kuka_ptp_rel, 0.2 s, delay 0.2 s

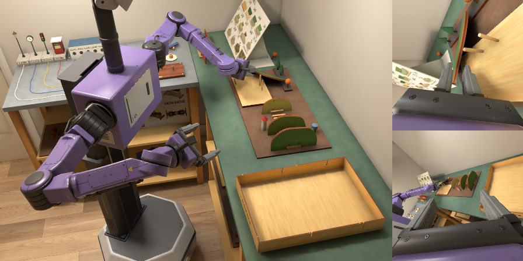R joints 137 85 58 114 138 59 -47, 479 -212 1225, 32 90 -31, 81 -42 -40, 94. L joints 82 103 75 126 -11 97 -7, 399 587 951, 34 77 -54, -14 -52 -84, 24. Torso joints 770. Base. Camera 832 -1015 2053, -32 67 -67, 92 38 -6

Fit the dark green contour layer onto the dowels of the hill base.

R: PTP_REL {A1 0.02, A2 0.08, A3 0.01, A4 0.03, A5 -0.04, A6 0.06, A7 -0.01}
L: PTP_REL {A1 0.12, A2 -0.55, A3 -0.68, A4 -2.01, A5 0.61, A6 -2.02, A7 0.90}
